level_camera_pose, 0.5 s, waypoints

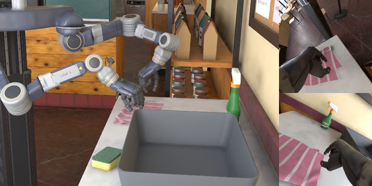R -7 519 1510, 22 96 16, 95 -17 -27, 13, tips 15 27 125, 16 66 126, 6 44 75, -10 40 66, -21 39 59. L 56 518 1763, 18 98 10, 98 -18 -3, 10, tips 15 -29 124, 15 -65 126, 6 -43 74, -10 -40 66, -22 -39 59. Camera 585, 0 29 96, 100 -2 0
R498630628522596516595483473013t500500500i500500500m500500500r500500500l500500500 L514630691518598510598482497010t500500500i500500500m500500500r500500500l500500500

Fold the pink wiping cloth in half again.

R506634625505599514597499474013i499501500 L524634690502599513600499496010t500501500m500500499l500500499
